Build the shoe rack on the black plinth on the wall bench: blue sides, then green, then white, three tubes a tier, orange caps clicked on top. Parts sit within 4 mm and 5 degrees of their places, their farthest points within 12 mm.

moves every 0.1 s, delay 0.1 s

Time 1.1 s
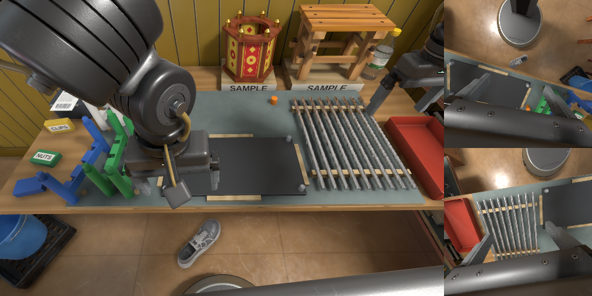C552 R600585343500600500400500491110e625494289 L482589296500600500400500491110e424504313 E495553

hold
R500497500 L500497500
R500491500e500491500 L500491500e500491500
R500482500e500482500 L500482500e500482500
R500476499e500477499 L500476499e499477499
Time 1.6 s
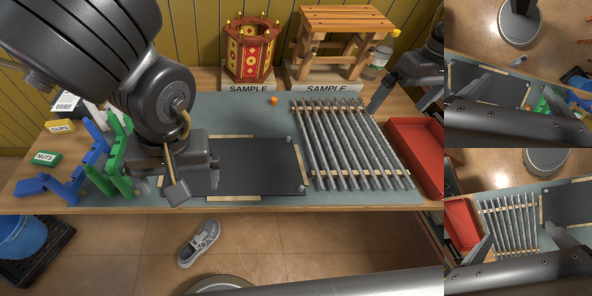C552 R600585343500600500400500491110e625495289 L482588296500600500400500491110e424505313 E495553

R500474499e499477498 L499475499e499476498
R499476499e500478499 L499477500e499478499
R499478500e500479500 L500479500e500479500
R500481500e500480501 L500480500e501480501
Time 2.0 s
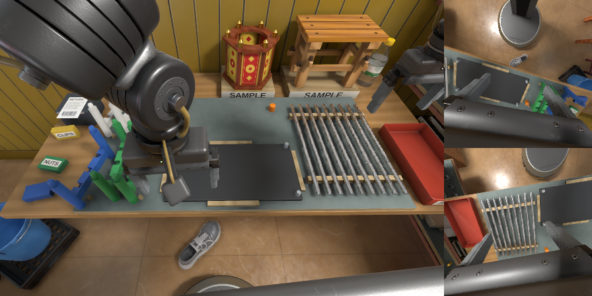C552 R600583343500600500400500491110e625494289 L481587296500600500400500491110e424504313 E495553

R500486501e501482503 L500485500e502483503
R500494500
hold
hold
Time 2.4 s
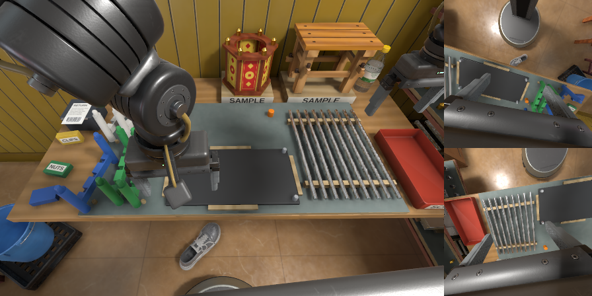C552 R600585343500600500400500491110e625494289 L481589296500600500400500491110e424505313 E495552

hold
hold
B500500499
B500500494
B500500484
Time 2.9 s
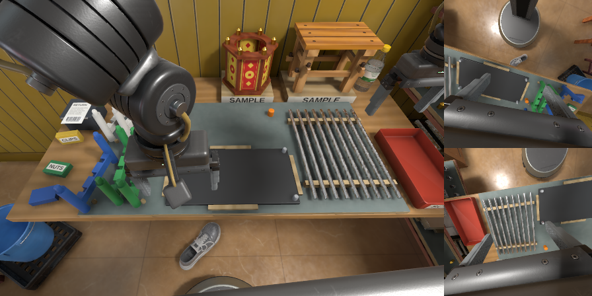C552 R600585343500600500400500491110e625494289 L481589296500600500400500491110e424504313 E495553

B500500472
R502500499 B500500460
B500500451
R502500498 L502499499 B500500442
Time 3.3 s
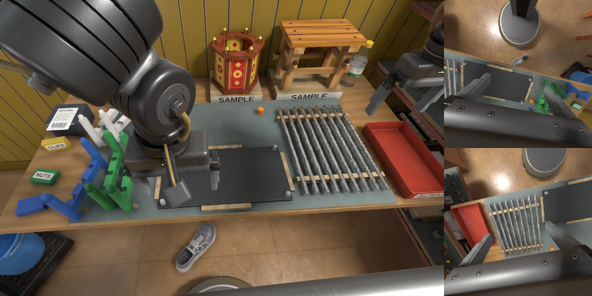C552 R600585343500600500400500491110e626494289 L482589296500600500400500491110e425504313 E495553

B500500435
R501499499 B500500430
L500500500 B500500425
B500500421
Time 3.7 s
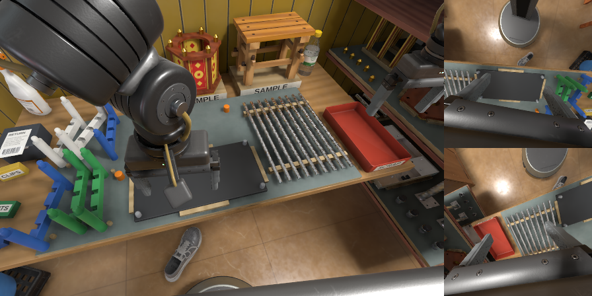C552 R600585342500600500400500491110e626494289 L482589296500600500400500491110e425504313 E495553

R500500499 B500500419
B500500418
B500500421
L500500499 B500500423
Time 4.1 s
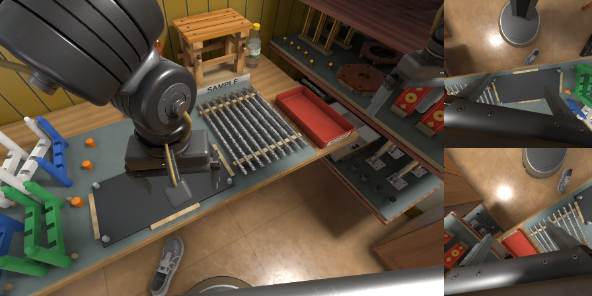C552 R600585342500600500400500491110e626494288 L482589296500600500400500491110e424504313 E495553

B500500428
B500500434
B500500440
B500500449
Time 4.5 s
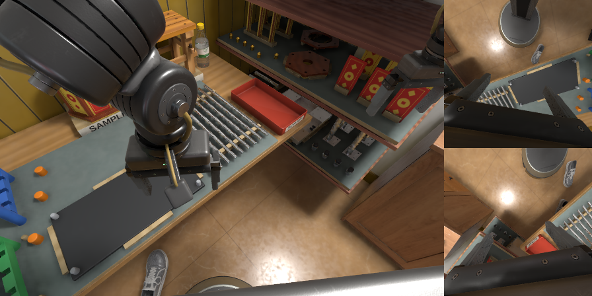C552 R600585342500600500400500491110e626494289 L482589296500600500400500491110e425504313 E495553

B500500458
R498499501 B500500469
L498500500 B500500481
B500500492
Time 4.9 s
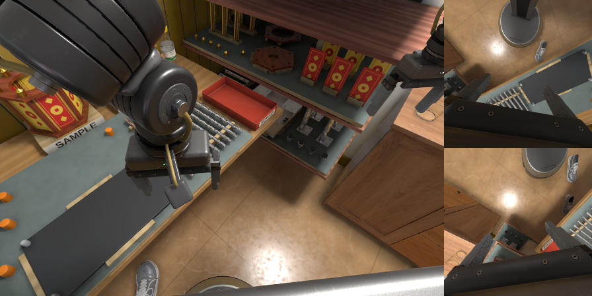C552 R600585343500600500400500491110e625494289 L482589296500600500400500491110e424504313 E495553

R498500501 L497500500 B507500498
B519500501
B534500501
B546500501
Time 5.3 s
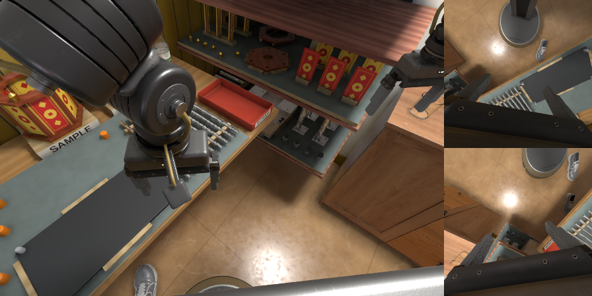C552 R600584343500600501400500491110e625494291 L481589296500600501400500491110e424505315 E495553

B556500500
B560500500
B560500500
B557500500
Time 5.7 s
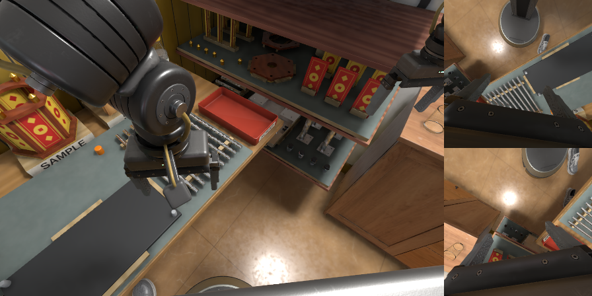C553 R600585343500600500400500491110e625494288 L481589296500600500400500491110e424504312 E495553

B548500500
B538500500
R500499497 B524500501
hold
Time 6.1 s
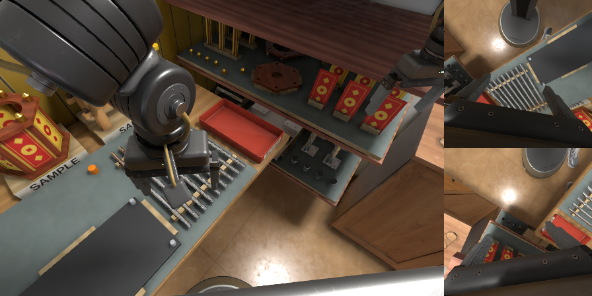C553 R600585343500600500400500491110e625494288 L482589296500600500400500491110e425504312 E495552

B501500507
B499500517
B500500531
R497500503 B500500542
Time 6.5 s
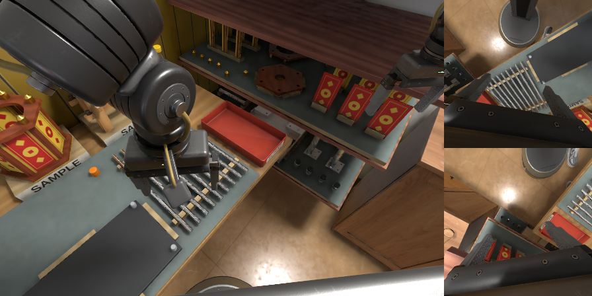C552 R600585343500600500400500491110e625494290 L481589296500600500400500491110e424505314 E495553

B500500552
R497501504 B500500561
L498499498 B500500568
B500500573
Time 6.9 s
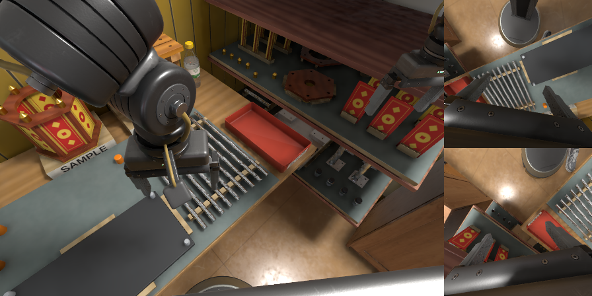C553 R600585343500600500400500491110e625494288 L481589296500600500400500491110e424504312 E495553

B500500578
B500500579
B500500580
B500500577
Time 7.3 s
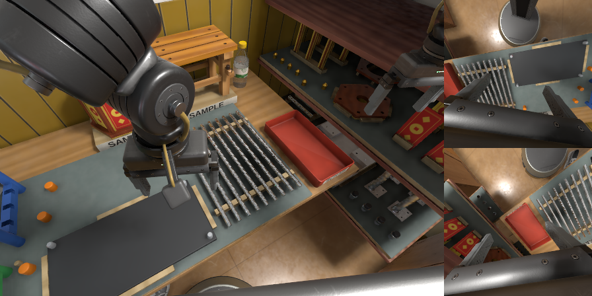C552 R600585343500600500400500491110e625494290 L481589296500600500400500491110e424504313 E495553

B500500574
B500500569
B500500560
B500500551
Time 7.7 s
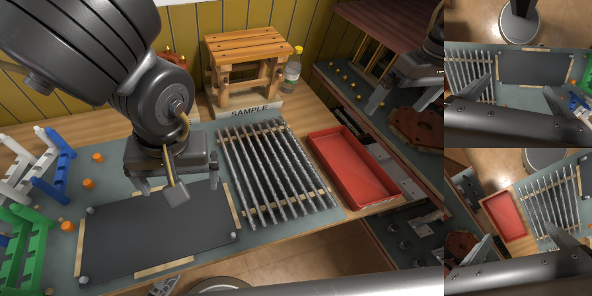C552 R600585343500600500400500491110e625494289 L481589296500600500400500491110e424504313 E495553

B500500541
R502500499 L502500500 B500500531
B500500520
hold
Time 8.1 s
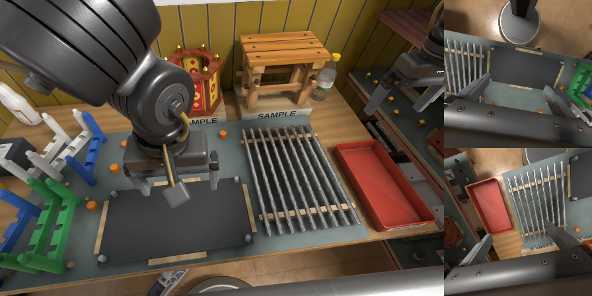C552 R600585343500600500400500491110e625494289 L481589296500600500400500491110e424504313 E495553

R502500499
hold
L501500500
hold
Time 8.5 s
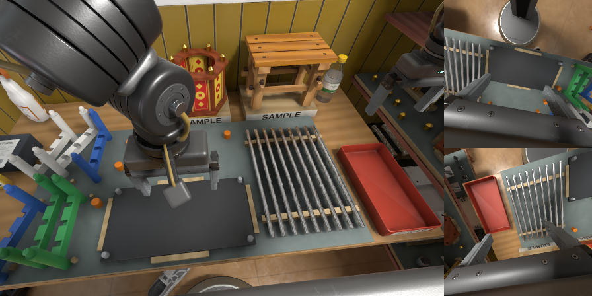C552 R600585343500600500400500491110e625494289 L481589296500600500400500491110e424504313 E495553

hold
hold
hold
hold
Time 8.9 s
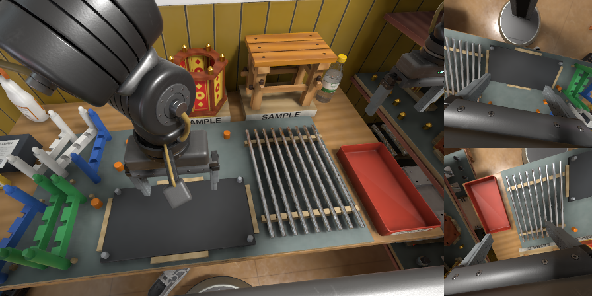C552 R600585343500600500400500491110e625494289 L481589296500600500400500491110e424504313 E495553

hold
E509501
E530504
E551507
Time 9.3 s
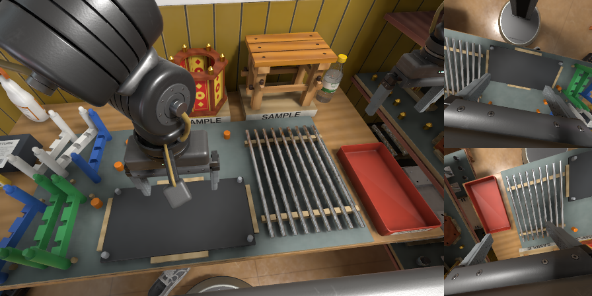C552 R601585342500600500400500491110e625494288 L482589296500600500400500491110e425504314 E495553

E558508
E543506
hold
hold
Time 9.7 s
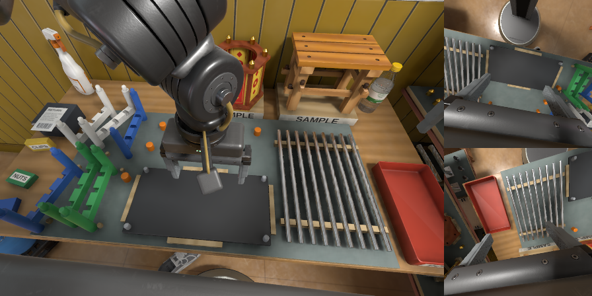C554 R621584320500600500401500512110e635493262 L495589299500600500401500512110e443504328 E507554

hold
hold
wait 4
R502499498
R505498496
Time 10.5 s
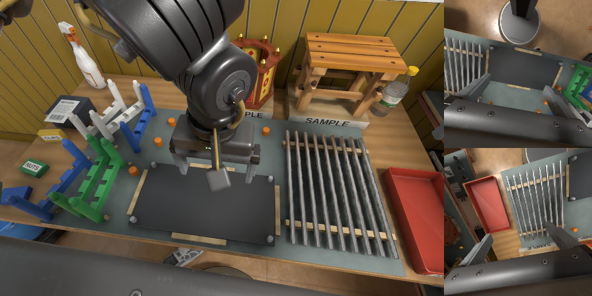C554 R624584316500600500401500515110e635493258 L497588299500600500401500515110e446504330 E509554

R508497494501501501500
R510496492
R512495490502501501500e505499484
R514495488502501501500e506499481
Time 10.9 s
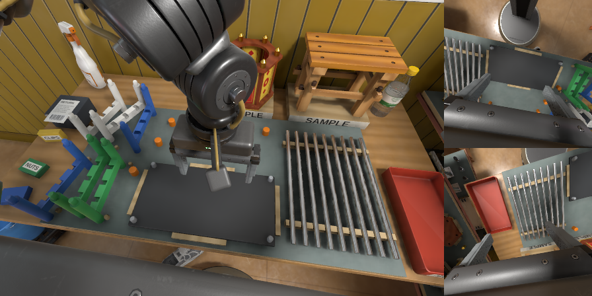C554 R627583314499600501401499516110e637494254 L497588299500600500401500515110e446504330 E509554

R514495486502501502500e508501478
R515496484502502503500e509504476
R516497482502502503500e510506473
R516499481502501503500e510508472
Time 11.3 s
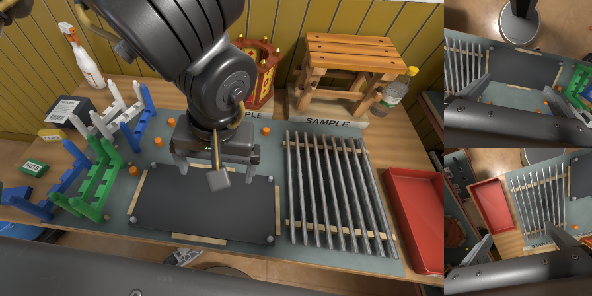C554 R633581308496600504402495518110e641494245 L498589299500600500401500515110e446504330 E509554

R515500479503500504500e511510471
R513503479503500505500e512513469
R510505479503499506500e512516470
R508508479503498507500e512520470
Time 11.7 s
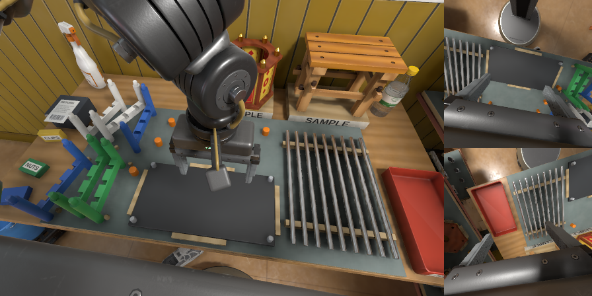C554 R639582300490599509402488518110e645499232 L498588299500600500401500515110e446504330 E509554

R504510480504498508500e512523470
R500513482504497509500e512526473
R496516484505495509500
R492518487505493510500
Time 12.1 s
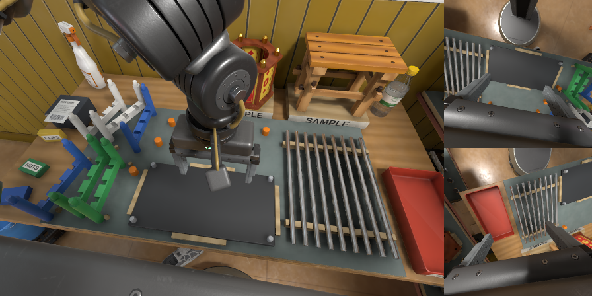C554 R641586291478597514404476514110e651508220 L497588299500600500401500515110e446504330 E509554

R487519491506492510500e511536484
R483519496506491510500e511538489
R478519500506489511500e510539495
R473518503507486511500e509540501
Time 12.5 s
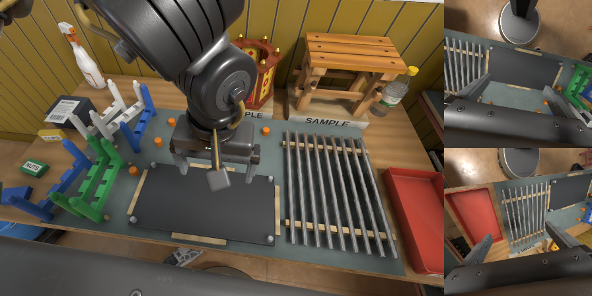C554 R637594287462591519408461500110e655524212 L497589299500600500401500515110e446504330 E509554

R469516506508485510500e508541505
R466514510508484510500e507539513
R463512512509482510500e506536519
R461508514509480509500
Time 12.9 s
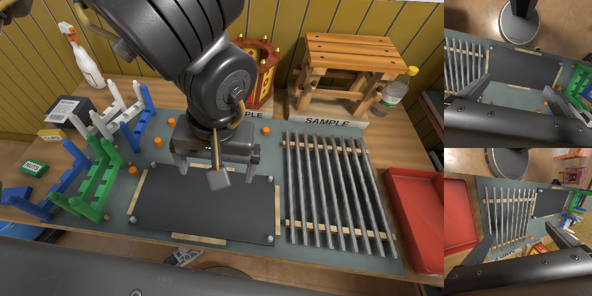C554 R624601290445581518417449476110e659540214 L497588299500600500401500515110e446504330 E509554

R461504515510479507500
R459502515510478506500e502523533
R460498514510477504500e499518537
R461494514510477503500e499509541
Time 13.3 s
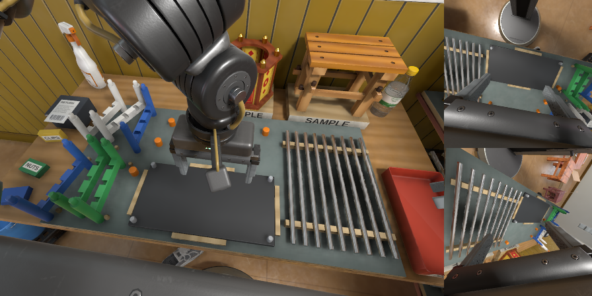C554 R607604296431572510436446446110e660553226 L497589299500600500401500515110e446504330 E509554

R463493511509477502500e497504542
R466491510510476500500e495498543
R469491509511475499500e493491542
R472491509512474497500e491484543
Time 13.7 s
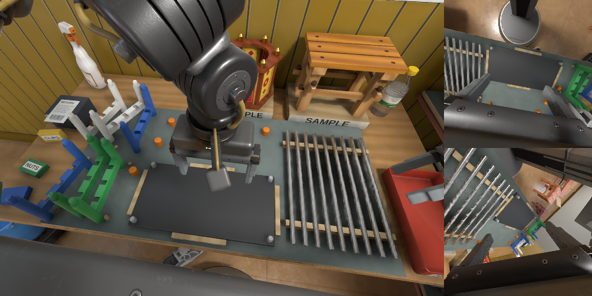C554 R592601301429570495461455420110e658555244 L497588299500600500401500515110e446504330 E509554

R477493508513473495500e489481542
R481495509516472494500e488478538
R485497511520469493500e486472534
R491499513522466493500e484468531
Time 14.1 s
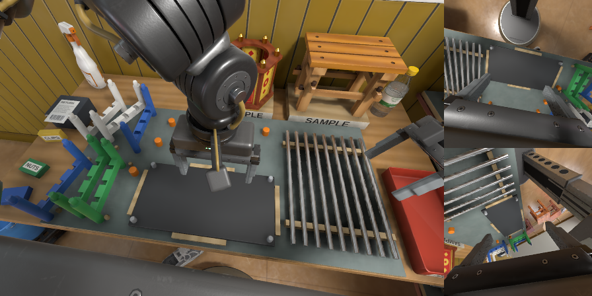C554 R582598305438577483495474404110e654548261 L498589299500600500401500515110e446504330 E509554

R496500514522466492500e483468527
R500500515520467492500e484470523
R503500514518469492500e484470518
R506500513516471492500e485472514
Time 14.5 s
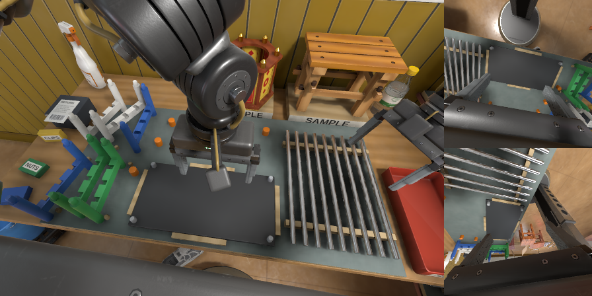C554 R579598311456588482541502409110e647534273 L498588299500600500401500515110e446504330 E509554

R508499513515472491500e485473512
R509498512513474492500e486475509
R509497512512475492500e486476507
R510497511510477492500e487478506
